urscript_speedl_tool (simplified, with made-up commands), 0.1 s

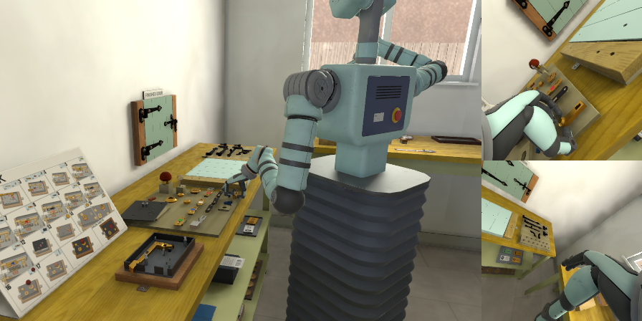R 497 63 1627, 0 100 -1, -60 0 80, 81, tips 13 -10 103, 18 89 104, 3 90 105. L -16 479 1188, -4 100 1, 98 4 -18, 13, tips 14 -21 90, 14 -58 91, 6 -36 63. Base. Camera 478, 1 27 96, 100 -2 0

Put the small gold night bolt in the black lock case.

right: speedl(in_tool([0.000, 0.000, 0.000, 0.00, 0.00, 0.00]), a=5)
right: rq_move(0)
right: set_thumb([0.000, 0.000, 0.000])
right: set_index([0.000, 0.000, 0.000])
right: set_middle([0.000, 0.000, 0.000])
left: speedl(in_tool([0.000, 0.000, 0.000, 0.00, 0.00, 0.00]), a=5)
left: rq_move(226)
left: set_thumb([0.012, -0.055, 0.001])
left: set_index([0.010, 0.050, 0.001])
left: set_middle([0.000, 0.000, 0.000])
set_base([0.000, 0.000, 0.00])
